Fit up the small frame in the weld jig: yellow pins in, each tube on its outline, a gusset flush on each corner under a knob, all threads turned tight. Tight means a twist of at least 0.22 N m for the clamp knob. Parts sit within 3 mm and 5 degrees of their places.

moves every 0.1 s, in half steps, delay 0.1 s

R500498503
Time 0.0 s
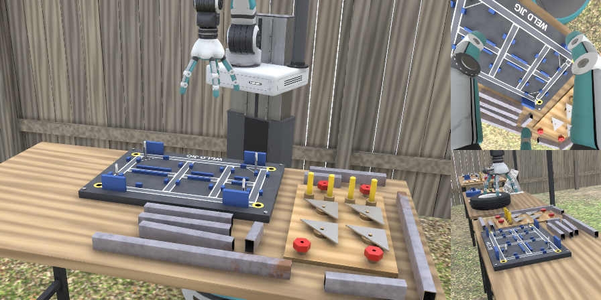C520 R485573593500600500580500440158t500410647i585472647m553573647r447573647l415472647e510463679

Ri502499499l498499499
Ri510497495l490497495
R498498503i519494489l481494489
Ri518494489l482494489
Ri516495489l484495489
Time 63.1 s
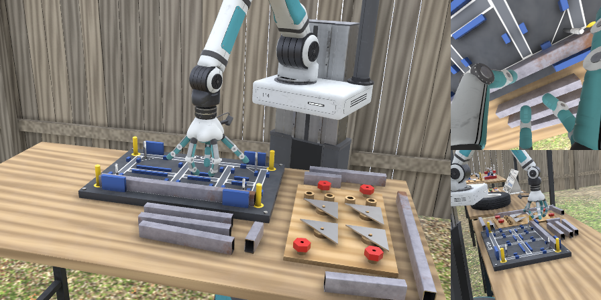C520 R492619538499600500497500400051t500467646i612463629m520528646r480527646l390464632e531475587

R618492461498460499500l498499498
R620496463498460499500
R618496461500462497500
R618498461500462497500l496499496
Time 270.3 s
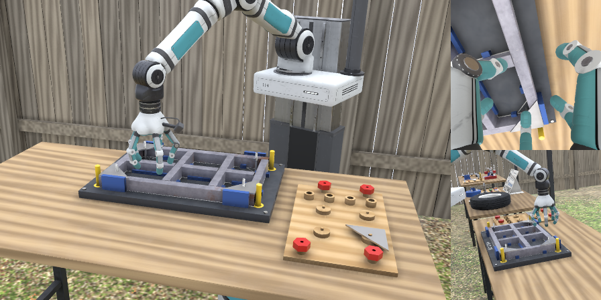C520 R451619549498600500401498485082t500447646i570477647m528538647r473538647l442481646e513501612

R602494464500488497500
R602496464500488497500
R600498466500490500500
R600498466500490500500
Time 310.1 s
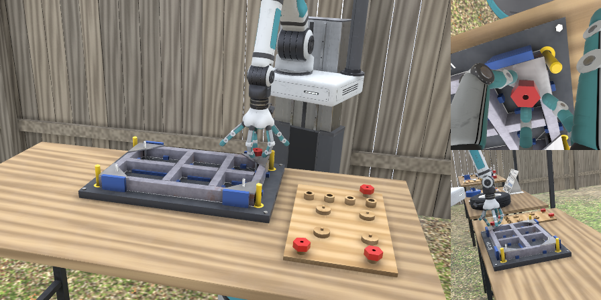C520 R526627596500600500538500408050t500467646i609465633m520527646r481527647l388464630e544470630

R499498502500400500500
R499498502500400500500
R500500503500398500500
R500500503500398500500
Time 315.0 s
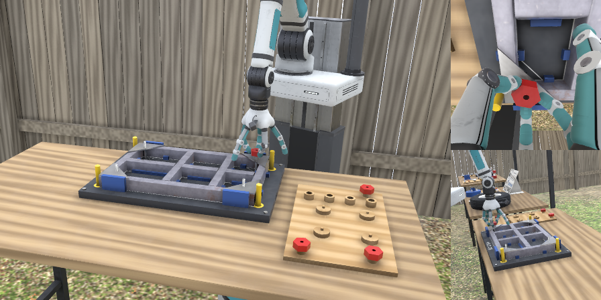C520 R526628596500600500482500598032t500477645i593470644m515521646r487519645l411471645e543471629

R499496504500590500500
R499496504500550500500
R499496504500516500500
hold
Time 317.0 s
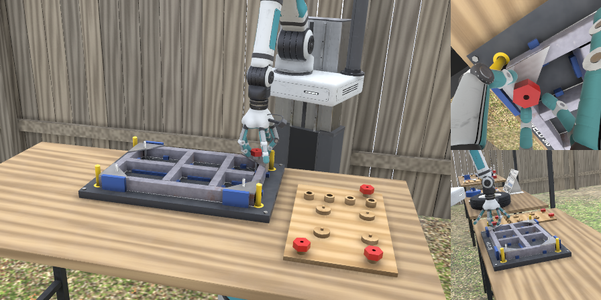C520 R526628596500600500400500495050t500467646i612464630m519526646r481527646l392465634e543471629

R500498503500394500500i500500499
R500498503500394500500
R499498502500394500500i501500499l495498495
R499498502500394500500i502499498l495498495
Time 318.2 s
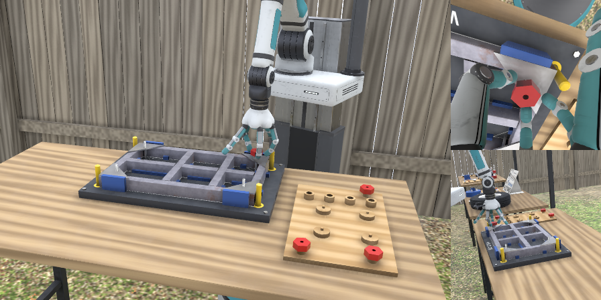C520 R526628596499600500576501435050t500467646i611464631m519526646r481527646l391465633e544470629

R499498502500398500500
R499498502500398500500
R499500502500398500500
R499500504500400500500
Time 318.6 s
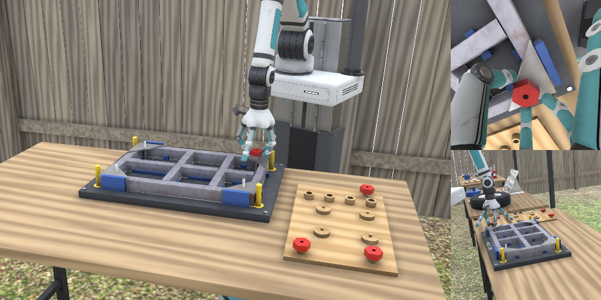C520 R526628596499600500600501508050t500467646i611464631m519526646r481527646l391465633e544471629

R499498504500400500500
R500498503500398500500
R499498502500418500500
R499498502500458500500
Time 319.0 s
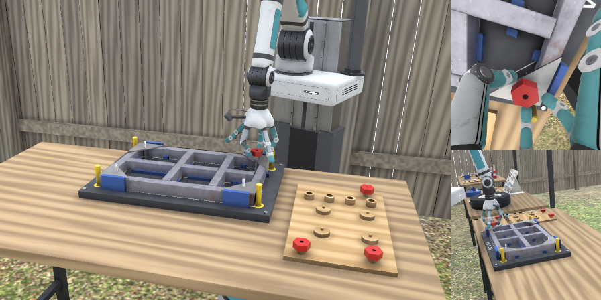C520 R526628596499600500567500574050t500467646i611464631m519526646r481527646l391465633e544471629

hold
hold
Rt500501500i502499498m499499500r500500501
R499498504498504499500t500504500m497496500r502497500
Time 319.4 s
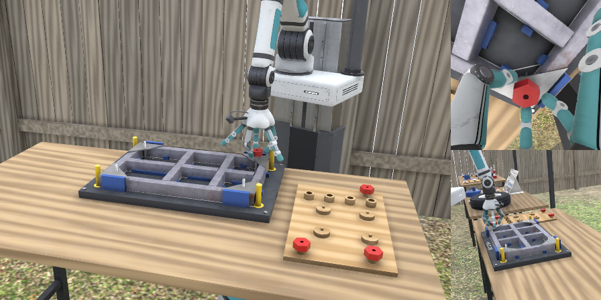C520 R526628596499600500559500581050t500467646i611464631m519526646r481527646l391465633e544471629

R499498504498506499500t500507500m495494500r504494500
R500498503500508500500t500507500m497496500r503496500
R499500502500518500500m497496500r502496500
R499500502500536500500t500504500m498496500r502496500
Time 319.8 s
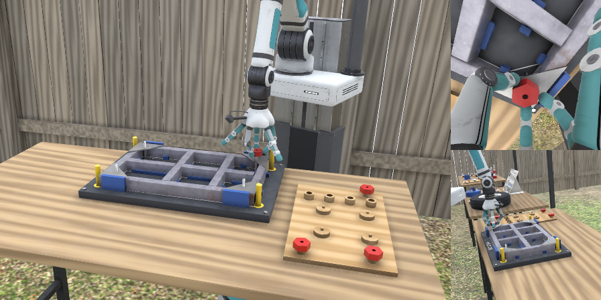C520 R526628596500600500563501577038t500474646i611464631m516522647r484523647l391465633e543471630

R500498503500564500500t500501500m500499500r500499500
R500498503500588500500t500512494i499500500m493492495r506490495l498499498
R499500502500598500500t500524486i497501503m486483488r512481488l501500500
R499500502500602500500t500529481i494502505m483480484r515477484l504501503
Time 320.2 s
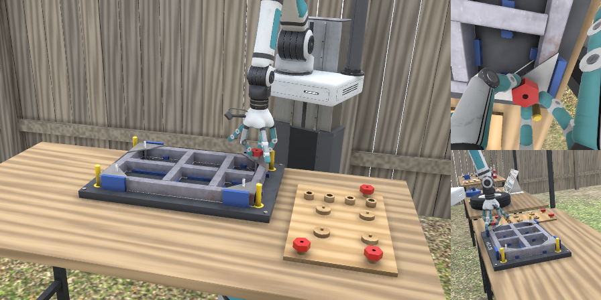C520 R526628596500600500594500534034t500476646i610464632m515519646r485522646l391465633e543471629

R499498502500602500500t500529481i494502505m483479484r516476484l505502504
R499496502500602500500t500529480i494502504r516476483l504501503
R499496502500602500500i494502504
R499496502500602500500i495501503
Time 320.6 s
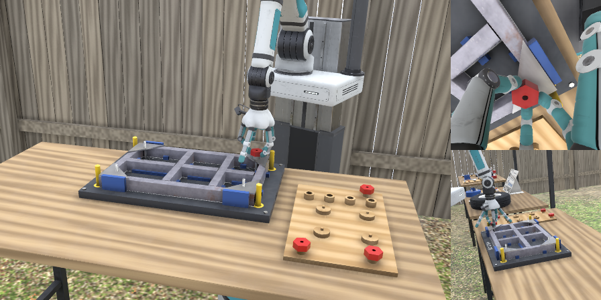C520 R526628596500600500591500458032t500477645i602467638m514519646r486522646l400467640e543471629

R499496502500602500500t500528481i493502504r515475483l499500500
R499496502499602502500
R499496502499602502500i494502503
R498496503500602500500i495502503m483479484l501500501
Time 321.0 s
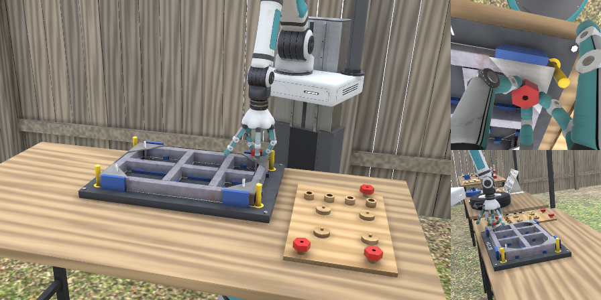C520 R526628596500600500536500407032t500477645i595469642m514519645r486522646l401468640e543471629

R498496503500600500500i495502502l503501502
R498496503500602500500
R498496503500604500500i497501501l501500500
R499496504500606500500l501500500
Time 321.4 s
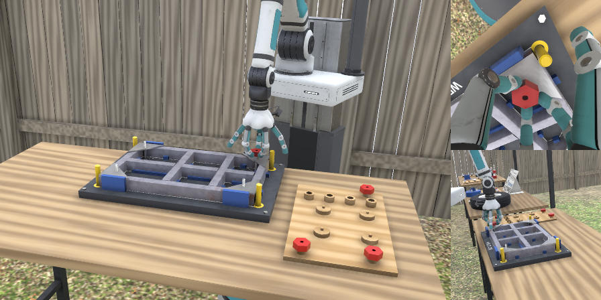C520 R526628595500600500460500408032t500477645i590471645m514519645r486522646l403468642e543471629

R499496504500606500500l501501501
R499496504500606500500l504501502
R499496504500606500500
R499496504500606500500m483480484r514475483l501500500
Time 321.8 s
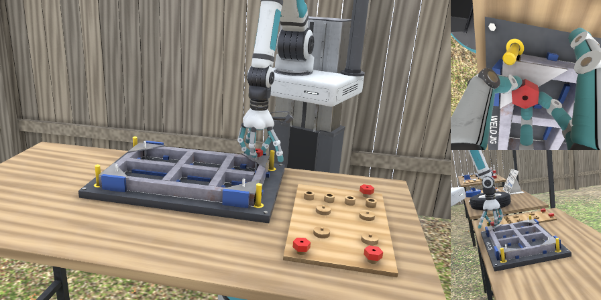C520 R526628595500600500406500466032t500477645i589471645m514519645r486522646l405469643e543471629

R498496506500606500500l501501500
R501496506500604500500l502501501
R501496506498602499500
R501496506498600499500r515475482l504501502
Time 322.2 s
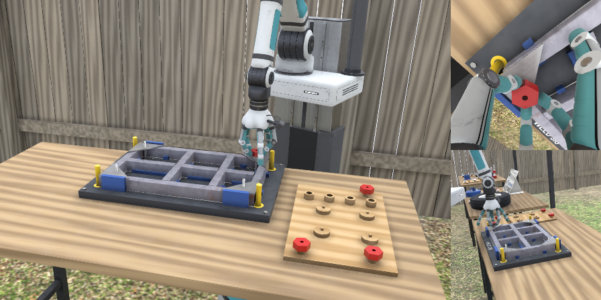C520 R526628595500600500410500543032t500477645i589471645m513519645r485521646l408470644e543471629

R501496506500602500500
R501496506501602498500
R502496504500602500500
R502496504500602500500
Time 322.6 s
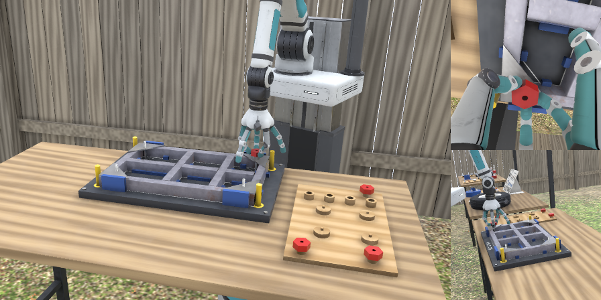C520 R526628595500600500466500594032t500477645i589471645m513519645r485521646l411471645e543471629

R502496504500600500500
R502496504500582500500
R503496502500542500500
hold
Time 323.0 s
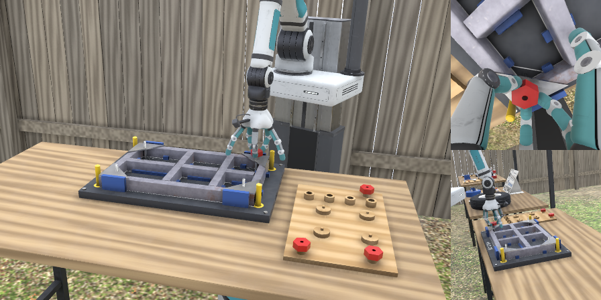C520 R526628596500600500530500595032t500477645i589471645m513519645r485521646l411471645e543471629

hold
R500498503500500500500
hold
hold
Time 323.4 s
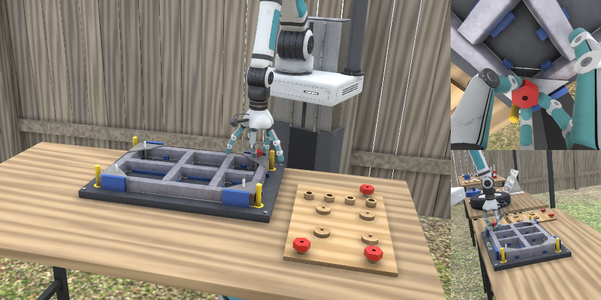C520 R526628596500600500532500595032t500477645i589471645m513519645r485521646l411471645e543471629

hold
R500498503500500500500
hold
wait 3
R500498503500496500500t500515492m492489493r509486492
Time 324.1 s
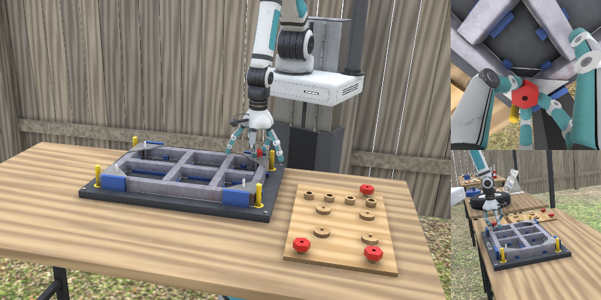C520 R526628596500600500532500595032t500477645i589471645m513519645r485521646l411471645e543471629

R503496502500488500500t500501500m500499500r500499500
R503496502500476500500t500499500m501500500r500501500
R503496502500460500500m500501500
R500498503498434499500t500500499r500500499
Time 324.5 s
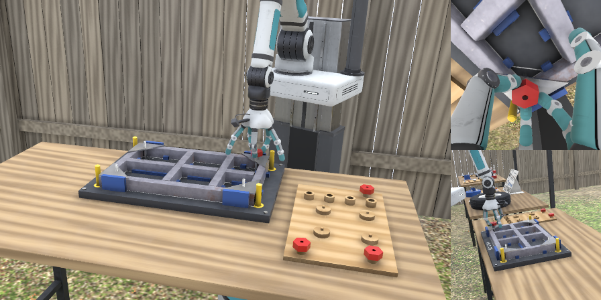C520 R526628596500600500519500598036t500475646i589471645m514521646r484523646l411471645e543471629

R500498503498410499500t500500499i502499499m500501499r499501499l498500499
R500498503500400500500t500496499i503499499m503503499r497504500l497499499
R500498503500398500500t500494500i513496493m506505500l487496493
R499500504500398500500t500493501i516495490r498503501l484495490
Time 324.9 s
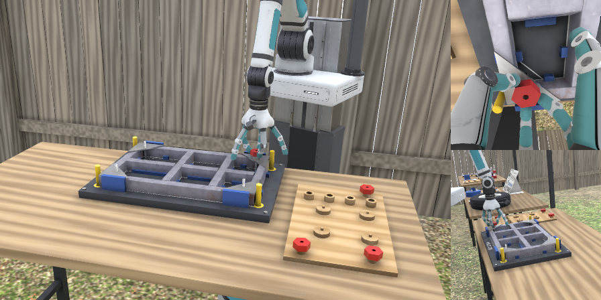C520 R526628595500600500445500584043t500471645i593470643m516524645r482525646l406469643e543471629

R499500504500400500500t500496501i515495490m503503501l485495489
R500498503500400500500t500499501i511496492l489496491
R499498502498396499500i508497494l492497493
R499498502498394499500
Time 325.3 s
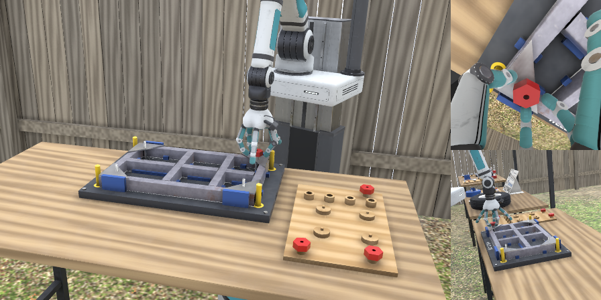C520 R526628596500600500405500531050t500467647i609464632m519527646r481526646l391464633e543471629

R499498504500394500500i502499498
R499498504500394500500i502500498
R499498502500394500500l499500499
R499498502500394500500
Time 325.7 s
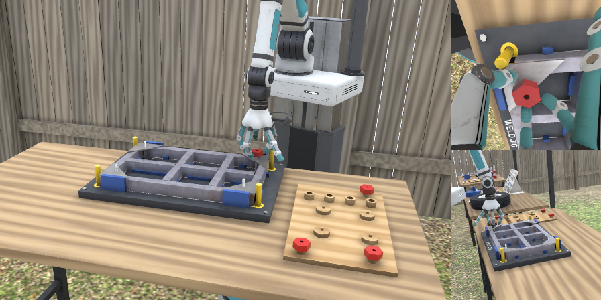C520 R526628596500600500412500452049t500467647i611464631m519527646r481526646l388463630e543471629

R500500503500394500500i503499497
R500500503500396500500
R500498503500396500500
R499498502500396500500
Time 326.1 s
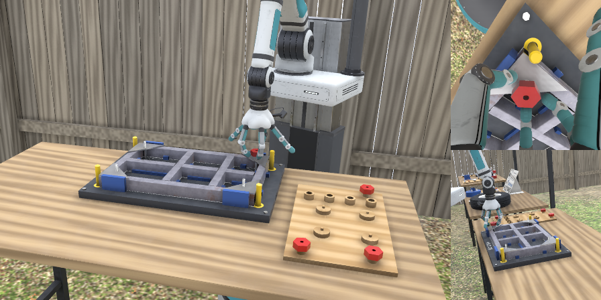C520 R526628596500600500473500404049t500467647i611464631m519527646r481526646l387463629e543471629

R498498503500398500500i502499498
R498498503500400500500
R500498503500400500500
R500498503500398500500i500500499
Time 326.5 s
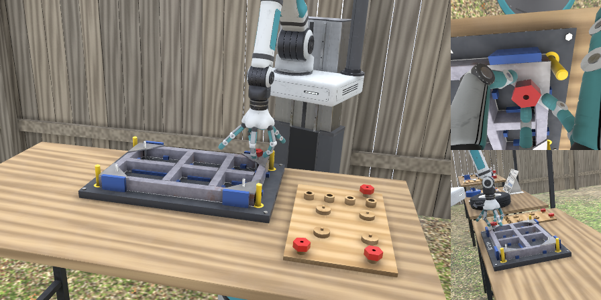C520 R526628596500600500549500413049t500467647i613463629m519527646r481526646l387463629e543471629

R500498503500398500500
R499498504500400500500
R498500503500400500500
R499500502498398499500i502499498
